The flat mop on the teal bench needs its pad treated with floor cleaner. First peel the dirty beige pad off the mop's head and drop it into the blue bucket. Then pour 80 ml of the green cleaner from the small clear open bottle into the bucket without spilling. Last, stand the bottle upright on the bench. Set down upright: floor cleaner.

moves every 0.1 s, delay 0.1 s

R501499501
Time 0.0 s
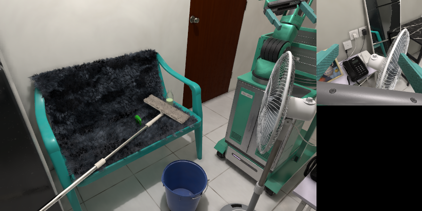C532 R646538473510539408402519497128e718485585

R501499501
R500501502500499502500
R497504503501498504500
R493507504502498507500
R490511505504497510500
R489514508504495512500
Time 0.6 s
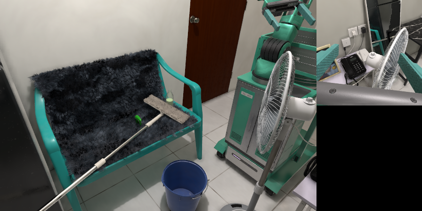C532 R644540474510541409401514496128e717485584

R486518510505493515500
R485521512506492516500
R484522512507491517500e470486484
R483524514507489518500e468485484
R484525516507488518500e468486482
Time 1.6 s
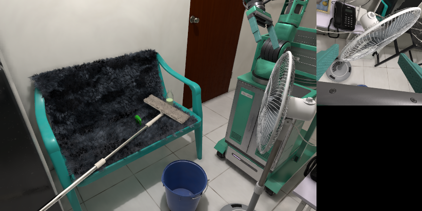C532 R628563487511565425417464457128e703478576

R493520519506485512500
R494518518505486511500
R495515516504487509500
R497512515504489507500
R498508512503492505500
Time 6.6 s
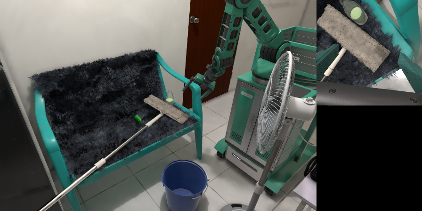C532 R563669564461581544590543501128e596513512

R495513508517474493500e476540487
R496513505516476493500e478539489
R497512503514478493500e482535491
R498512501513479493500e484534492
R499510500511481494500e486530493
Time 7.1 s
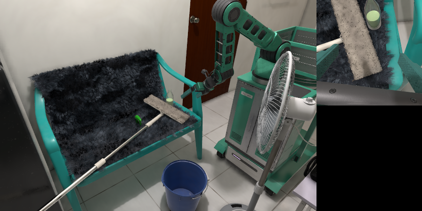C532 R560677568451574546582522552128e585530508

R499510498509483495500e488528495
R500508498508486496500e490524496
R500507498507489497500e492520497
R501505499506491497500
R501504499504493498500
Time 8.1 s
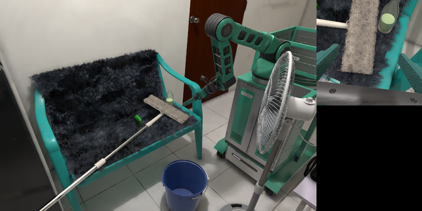C532 R559683566443571543560500580128e579544505

R498507499
R494516499
R489530497
R485541497500499500500e485542503
R484547496e485548504
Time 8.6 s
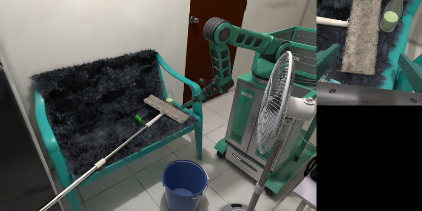C532 R557689566443571542560500580128e577551505

R486546497499499501500
R492537497
R498526500
R501513500
R501504500
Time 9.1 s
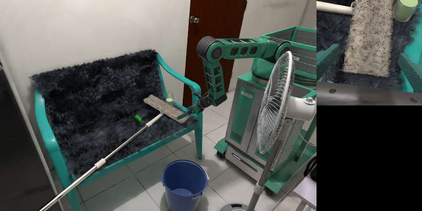C532 R551710565442570541559500581128e572571505

hold
hold
R501501501500500500492
R500504501
R499507501
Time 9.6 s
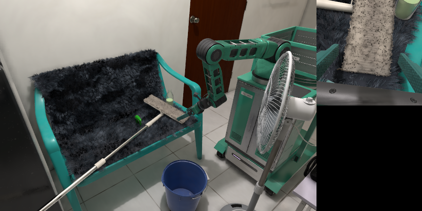C532 R551712564442571541559501581128e571573504

R499509501500501500500
R500509501
R500506501
hold
hold
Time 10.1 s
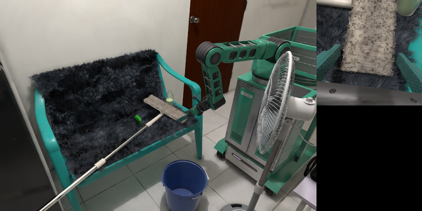C532 R550716565443571542559500580120e571576505

R501499500500500500470
hold
hold
hold
hold
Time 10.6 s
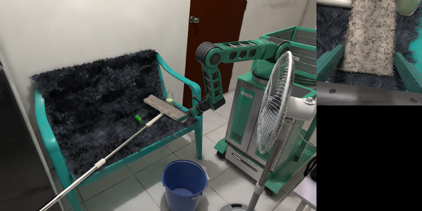C532 R550716565443571542559500580109e571577505

hold
R501499501500500500510
R501499501500500500508
hold
hold
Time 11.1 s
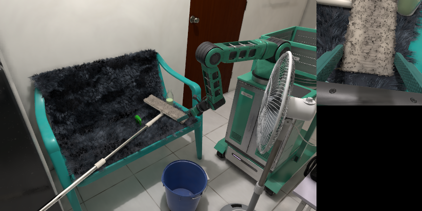C532 R550716565443571542559500580110e571576505

hold
hold
hold
R501497500
hold
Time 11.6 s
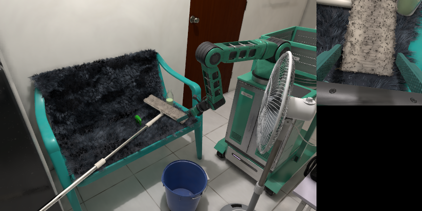C532 R550716565443571542559500580118e571576505

hold
hold
R501499500500500500472
hold
hold
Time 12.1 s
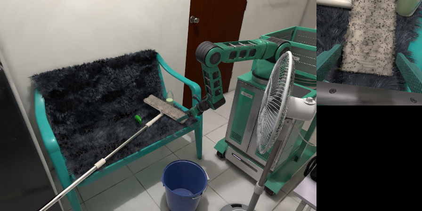C532 R550716565443571542559500580118e571576505

hold
hold
hold
hold
hold
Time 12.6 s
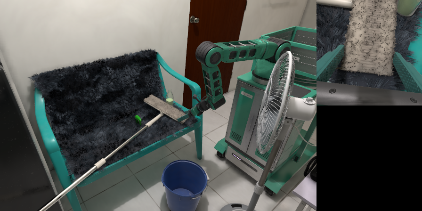C532 R550716565443571542559500581105e571576505

hold
hold
R500495501499500499500
R499490502498500498500
R497483503497501496500e495468526
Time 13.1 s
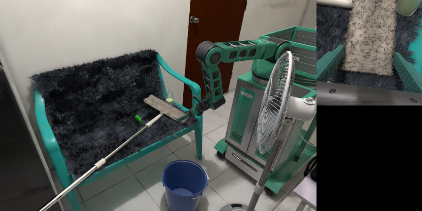C532 R550715565443571541559500581105e571575505

R496478503496501495500e495457535
R496475505495500494500e498450540
R495474506495500493500e502450541
R494475506495501493500
R492476506495501493500
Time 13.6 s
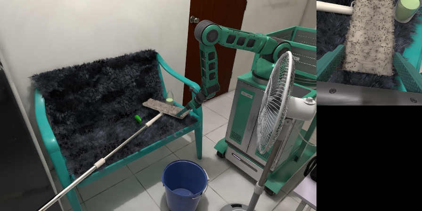C532 R548705566450579536559500581105e570551523

R491478507495500494500
R490479508495500494500
R489482509496500495500
R488483510496500495500
R488486510497500497500
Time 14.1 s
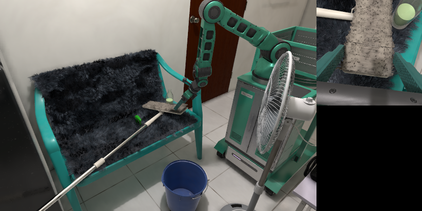C532 R543694570460587530559500581105e576530541

R487485511498501498500
R487485511
R488482511
R491477509
R494472506
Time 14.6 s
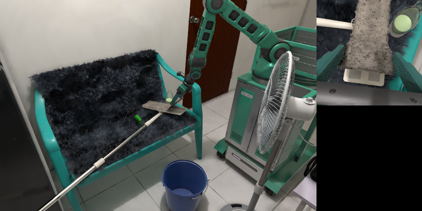C532 R537687574464589526559500581105e581521549

R495466505e514482498
R493461505501500501500e516479498
R492456505501500502500e519477496
R490453503502500502500e522477493
R489450501502499502500
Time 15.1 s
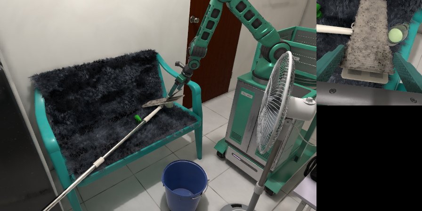C532 R533669576463589527559500581105e592508551

R488449498502497503500
R487448494501495504500
R487448491501494505500
R487446490502494505500
R488450491503494504500
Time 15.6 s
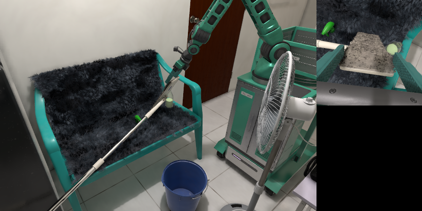C532 R527643574457586528555501584105e610492549

R490460492502495504500
R494475495501497502500
R497489498
hold
hold
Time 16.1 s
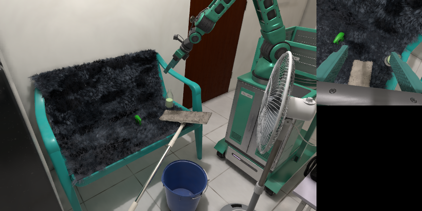C532 R522627570451583527549500587090e621485547

R501499500
hold
hold
R501499501
hold
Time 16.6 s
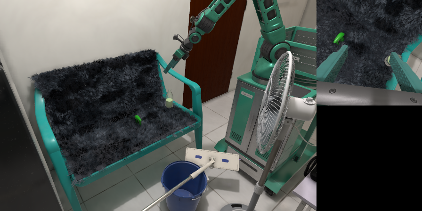C532 R522627570451583527549500587090e621485547

hold
hold
hold
hold
hold
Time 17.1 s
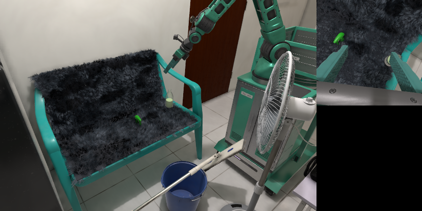C532 R522627570451583527549500587090e621485547

hold
hold
hold
hold
hold
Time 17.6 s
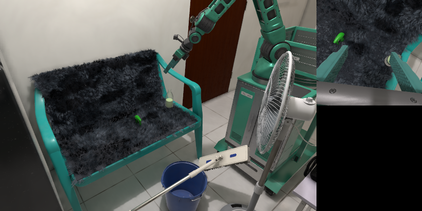C532 R522627570451583527549500587090e621485547

hold
hold
hold
hold
hold
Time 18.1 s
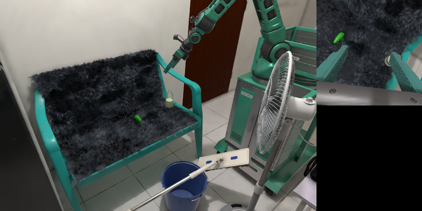C532 R522627570451583527549500587090e621485547

hold
hold
hold
hold
hold
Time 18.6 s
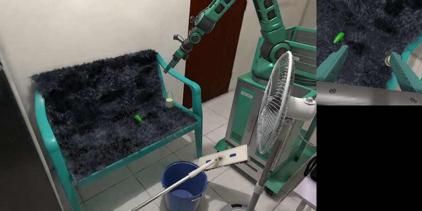C532 R522627570451583527549500587090e621485547

hold
hold
hold
hold
hold
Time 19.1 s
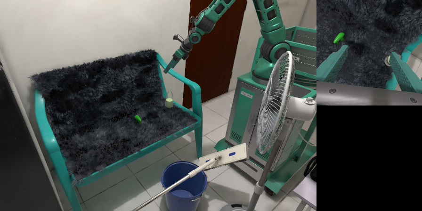C532 R522627570451583527549500587090e621485547

R500500500
R498502497498502501500
R495504494497503501500
R492506491495504502500
R490510487494505503500
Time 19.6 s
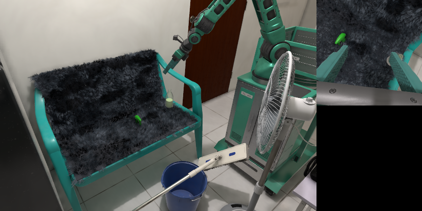C532 R521628569451583526551502586090e620486547

R489512484493507503500
R486515480491509503500e472518487
R485517478489510504500e471520485
R483520474488510504500e469523485
R482522472487512504500e468525485
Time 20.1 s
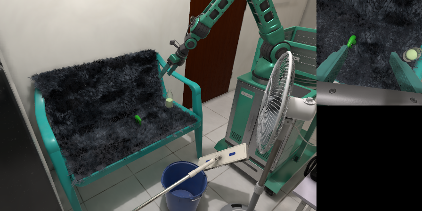C532 R514635560450584521561517577090e612491544

R482525468486513504500e467528484
R482527465485514504500e466530482
R483529462483515503500e466532481
R483532460482516503500e466535479
R484534457481517503500e466538478
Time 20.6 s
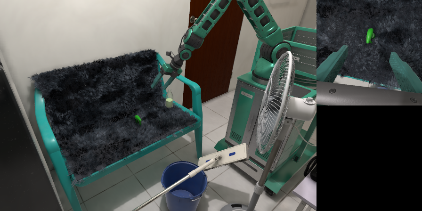C532 R505648543449585512576538553090e600501537

R486537455481518502500e467540476
R489537455481518501500e470541476
R491540452479519500500e470544474
R493540452479520499500e473546474
R495542451479520498500e474548473
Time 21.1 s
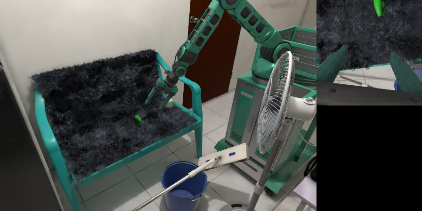C532 R498668520448586500585551511090e587516527

R499542452480520497500e477549473
R502543452479520496500e479550473
R504543453480520496500e482551473
R507542455481519495500e485550474
R510542455481519494500e487551475
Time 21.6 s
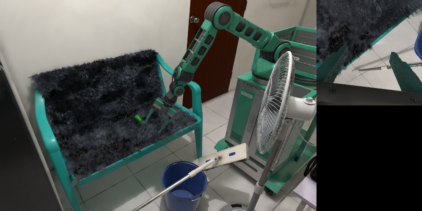C532 R497691495451586487583541462090e579536515

R512541457481519493500e489551476
R514540460482518493500e492550477
R515538463484517493500e494549479
R517536465485516492500e496547480
R517533467485516492500e498545482
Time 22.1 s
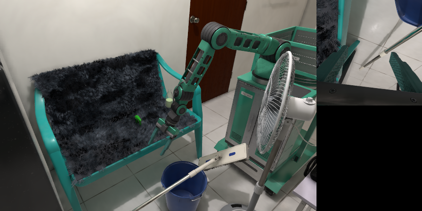C532 R503713473455586475568514428090e575555504

R518531471486515492500e499544483
R517528474488513493500e500541486
R517526476490512493500e501539487
R516523480491511493500e501536489
R515520483492510494500e502534490
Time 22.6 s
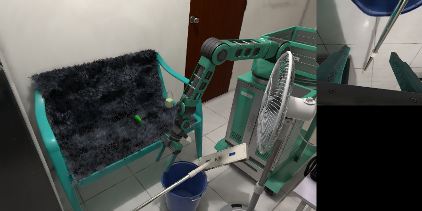C532 R511729458460585467547488412090e575571496

R513516486493508495500e502530492
R511513488494506496500e502527493
R508510492496505496500e501524495
R506506494497503497500e501520497
R504502497
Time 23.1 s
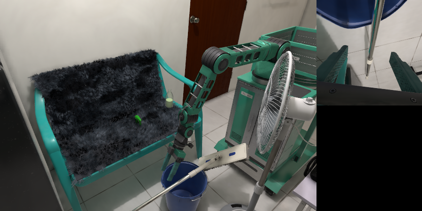C532 R517738451463585463532474409090e577579493

hold
R501499500
hold
hold
R497503497499500501470
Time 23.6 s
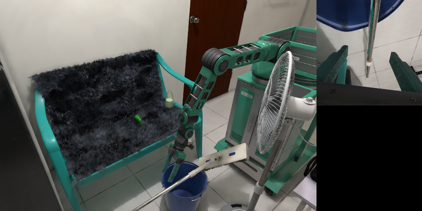C532 R518739450463585462531472409090e577581492

R493510493
R487522487499498502500
R482529482499497504500
R479535480498497505500
R480534479498498504490
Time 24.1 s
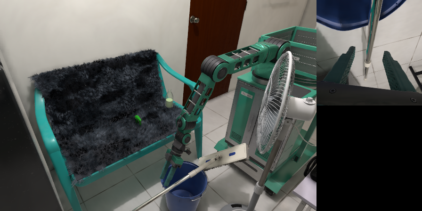C532 R513747445462583460534472410060e577592492

R482530482498499503500
R486525485
R488521489
R491518490
R494513493
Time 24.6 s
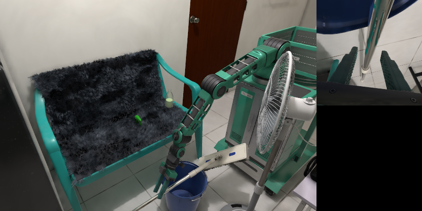C532 R504763436460581457537471411050e580617494

R498506496
R500501499
hold
R501498501
R501498501500499500460
